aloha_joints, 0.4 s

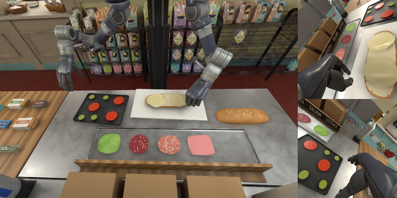R joints 95 52 -61 111 57 -88 1, 400 -434 156, 0 0 -100, 100 -9 0, 96, tips 15 -12 123, 21 106 124, 4 106 125, -13 107 122, -28 104 102. L joints 44 37 -50 100 50 -88 -25, 492 161 91, -1 0 -100, -68 73 0, 2, tips 15 -33 124, 16 -57 126, 6 -43 74, -10 -40 66, -22 -39 60. Torso joints 535. Base. Camera 941 6 617, -67 -7 -74, -5 100 -5
[0.768, 0.646, -0.866, 1.739, 0.872, -1.541, -0.434, 0.02, 0.015, -0.033, 0.124, 0.016, -0.057, 0.126, 0.006, -0.043, 0.074, -0.010, -0.040, 0.066, -0.022, -0.039, 0.060, 1.656, 0.904, -1.073, 1.940, 0.995, -1.534, 0.012, 1.00, 0.015, -0.012, 0.123, 0.021, 0.106, 0.124, 0.004, 0.106, 0.125, -0.013, 0.107, 0.122, -0.028, 0.104, 0.102, 0.535, 0.000, 0.000, 0.000]

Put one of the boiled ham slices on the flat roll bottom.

[0.633, 0.737, -0.810, 1.568, 0.691, -1.413, -0.171, 0.00, 0.015, -0.042, 0.122, 0.017, -0.048, 0.123, 0.006, -0.043, 0.073, -0.010, -0.040, 0.064, -0.021, -0.039, 0.058, 1.656, 0.904, -1.073, 1.941, 0.995, -1.534, 0.012, 1.00, 0.015, -0.012, 0.123, 0.021, 0.106, 0.124, 0.004, 0.106, 0.125, -0.013, 0.107, 0.122, -0.028, 0.104, 0.102, 0.536, 0.000, 0.000, 0.000]
